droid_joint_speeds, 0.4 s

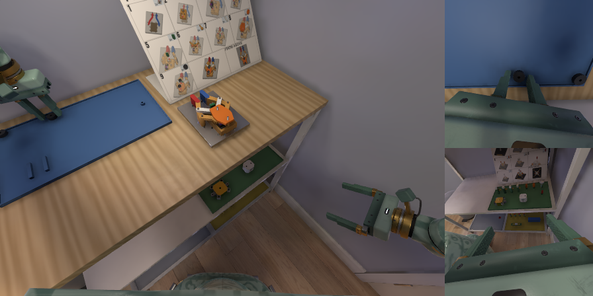R joints -28 57 8 107 134 -40 98, 381 -344 697, 55 65 -52, 77 -64 2, 110. L joints 102 59 -95 59 124 -102 54, 579 525 846, 0 0 -100, -40 92 0, 34. Torso joints 213. Base. Camera 195 1 1235, 57 1 -82, 2 -100 0

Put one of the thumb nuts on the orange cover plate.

[0.00, 0.00, 0.00, 0.00, 0.00, 0.00, 0.00, 0.00, 0.00, -0.01, 0.00, -0.01, 0.01, -0.01, 0.00, 1.00, 0.000, 0.000, 0.000, 0.000]
